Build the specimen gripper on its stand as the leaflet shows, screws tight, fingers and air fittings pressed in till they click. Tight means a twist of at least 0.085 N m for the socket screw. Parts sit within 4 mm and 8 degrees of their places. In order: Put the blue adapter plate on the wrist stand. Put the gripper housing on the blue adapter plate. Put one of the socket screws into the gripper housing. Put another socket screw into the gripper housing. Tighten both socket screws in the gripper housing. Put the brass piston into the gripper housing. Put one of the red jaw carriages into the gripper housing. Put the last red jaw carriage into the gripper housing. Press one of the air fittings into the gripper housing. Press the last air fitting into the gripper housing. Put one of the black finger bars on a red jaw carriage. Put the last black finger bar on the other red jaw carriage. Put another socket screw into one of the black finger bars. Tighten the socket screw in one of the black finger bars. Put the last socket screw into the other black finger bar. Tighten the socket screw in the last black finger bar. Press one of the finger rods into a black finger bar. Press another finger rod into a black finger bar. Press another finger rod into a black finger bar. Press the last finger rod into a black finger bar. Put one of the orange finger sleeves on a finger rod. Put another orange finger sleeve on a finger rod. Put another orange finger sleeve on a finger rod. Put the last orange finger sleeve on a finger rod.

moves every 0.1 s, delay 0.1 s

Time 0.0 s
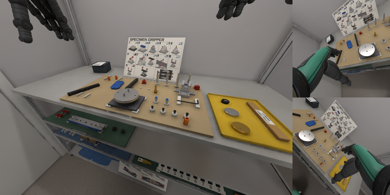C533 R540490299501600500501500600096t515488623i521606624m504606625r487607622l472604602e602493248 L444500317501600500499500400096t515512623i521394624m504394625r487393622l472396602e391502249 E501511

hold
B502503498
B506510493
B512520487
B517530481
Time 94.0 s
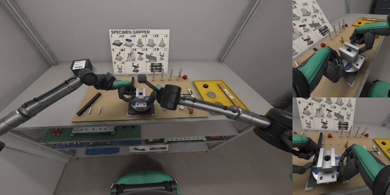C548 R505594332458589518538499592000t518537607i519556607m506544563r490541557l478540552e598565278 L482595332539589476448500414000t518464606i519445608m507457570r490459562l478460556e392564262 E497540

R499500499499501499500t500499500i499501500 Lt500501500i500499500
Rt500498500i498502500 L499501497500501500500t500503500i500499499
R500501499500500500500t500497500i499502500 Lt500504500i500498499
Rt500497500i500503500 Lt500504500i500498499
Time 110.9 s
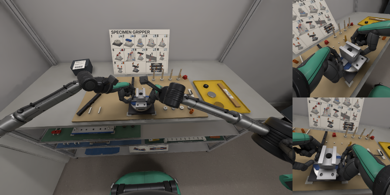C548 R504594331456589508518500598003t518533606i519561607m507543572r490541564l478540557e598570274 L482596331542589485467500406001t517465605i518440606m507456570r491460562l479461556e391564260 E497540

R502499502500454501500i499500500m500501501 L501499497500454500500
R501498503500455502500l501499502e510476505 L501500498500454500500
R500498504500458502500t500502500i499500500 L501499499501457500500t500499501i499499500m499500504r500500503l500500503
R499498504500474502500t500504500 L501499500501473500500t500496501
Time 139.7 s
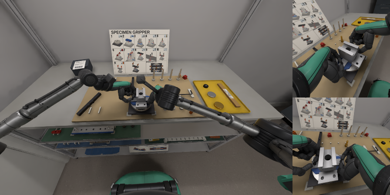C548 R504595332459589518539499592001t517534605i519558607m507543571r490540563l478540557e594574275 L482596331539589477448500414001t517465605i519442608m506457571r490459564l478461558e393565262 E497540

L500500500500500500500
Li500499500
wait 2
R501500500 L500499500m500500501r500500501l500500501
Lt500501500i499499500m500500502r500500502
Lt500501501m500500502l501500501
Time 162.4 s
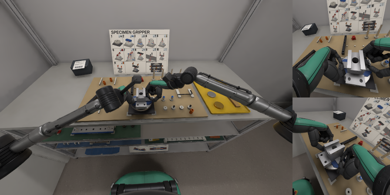C548 R504594332463589473440499580000t518536607i519557608m506543574r490540566l479539560e606558276 L482596332539590522548501412000t518464607i519444609m506457574r490460566l479461560e401576263 E497540

Rt502514491i503484490m500500497r500500497l500500498 L501501500t500497498i501505497m500500498l500499498
R500500500t503522485i505479484l501500497 Lr500499498
Rt502519487i504481486m500500497r500500497l501500497 Lm500500498
Rt502517490i503483489m500500497r500500497 Ll500500499
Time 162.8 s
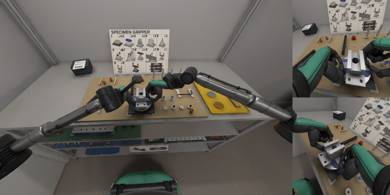C548 R504594332463589473440499580000t518535606i519555608m506543571r490540563l479539557e606558275 L482596332539590522548501412000t518464606i519445608m506456572r491460564l479460558e401576263 E497540

Rt501512493i502487492m500500497r500500497l500500498
R500501500m500500497r500500497l500500498 L501501500
Rt501514491i502485490m501500497r500500497l500501498
Rt502517489i502483488m501500497l500501498 L501502500
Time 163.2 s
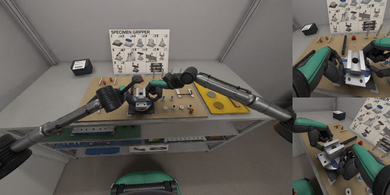C548 R504594332462589473440498580000t518536606i520555608m506543567r490540560l479539554e606558276 L482596332539590522548501412000t518464606i519445608m507456571r491459564l479460557e401576263 E497540

Rt502519488i503481486m500500497r500501498l500501498
Rt503521486i504479484l500501498
R500502500t504523484i505477482m500501498
Rr499501499l500501499
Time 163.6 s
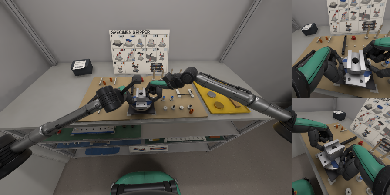C548 R504594332462589473440498580000t518536606i519555608m506543564r491541557l479541552e606558276 L482596332539590522548501412000t518464606i519445608m507456571r491459564l479460557e401576263 E497540

Rm500501499
Rt503524483r499501499
hold
hold
Rr500502499
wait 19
R500502499500506500500 L501502500500505500500e494494498
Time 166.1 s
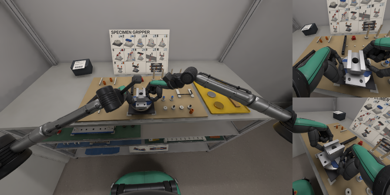C548 R504594332462589473440498580000t518536607i519555608m506545563r490543556l478542551e606558276 L482596332539590522548501412000t518464606i519445608m507456571r491459564l479460557e401576263 E497540

R500502499500512500500 L501502500500511500500
R500502499500514500500 L501502500499514500500
R500502499500513500500 L501502500499514500500
R500502500500508500500 L501502500500509500500i501506497m500500499r499500499
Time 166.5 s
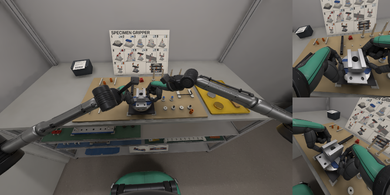C548 R504594333459589479451498587000t518536607i519555609m506545563r490543556l478542551e607558274 L482596332541590517536501407000t518464606i519445608m507456571r491459564l479460557e398573261 E497540

Lt500496499i501507497l500500499
hold
Lt501495498i502508496m500500499r500500499
hold
Lt501493497i502509495
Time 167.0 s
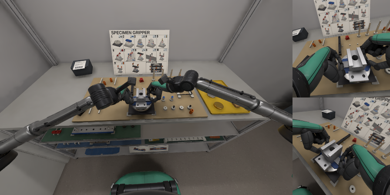C548 R504594333458589482457498590000t518535607i519555609m506545563r490543556l478542551e607558274 L482596332542590514529501404000t518464606i519445608m507456570r490459562l478460557e396572260 E497540

hold
L502501500t500492496i501510494m500500499r500499499l501500499
R500502500499502500500 L502501500500502500500
R500503499499512499500 L502502500500512500500t500491496i500512493m500500499
